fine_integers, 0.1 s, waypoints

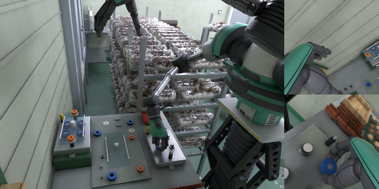R 325 -125 56, 0 0 -100, -19 98 0, 31, tips 14 24 124, 24 70 125, 6 69 125, -10 40 61, -21 39 55. L 533 -51 605, 0 0 -100, -100 0 0, 96, tips 15 12 123, 21 -106 124, 4 -106 125, -13 -107 122, -28 -104 102. Base. Camera 603 526 720, -22 -85 -48, -97 22 6
32532,-12458,5577,-2921,31273,-23,3056,1369,2388,12439,2370,6960,12525,611,6928,12505,-956,3991,6090,-2066,3922,5515,53310,-5087,60470,-22211,22212,37,9600,1504,1199,12309,2112,-10565,12424,395,-10619,12530,-1256,-10690,12154,-2812,-10440,10220,0,0,0

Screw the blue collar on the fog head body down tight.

32427,-12348,5593,9246,30043,98,1612,1691,3955,12041,2267,6237,12361,608,6310,12302,-953,4084,5709,-2090,4017,5250,53285,-5038,60420,-22208,22209,7,9600,1503,1197,12309,2112,-10565,12424,395,-10619,12530,-1256,-10691,12154,-2812,-10440,10220,54,-6,0
